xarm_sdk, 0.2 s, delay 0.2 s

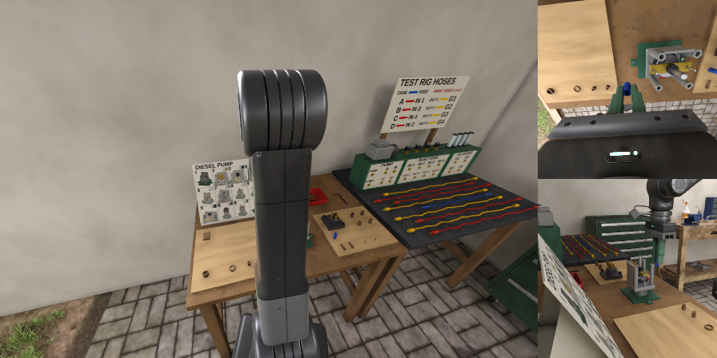R 441 48 170, 0 0 -100, 37 -93 0, 13. Base. Camera -81 12 700, 83 11 -55, 13 -99 0
arm.set_servo_cartesian([440.6, 48.2, 169.8, -179.8, -0.1, 21.7])
arm.set_gripper_position(99)
base.move(0.0, 0.0, 0.0)

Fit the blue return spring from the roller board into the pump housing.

arm.set_servo_cartesian([473.6, 1.1, 168.2, -180.1, 0.0, 21.7])
arm.set_gripper_position(0)
base.move(-0.1, 0.1, 0.0)
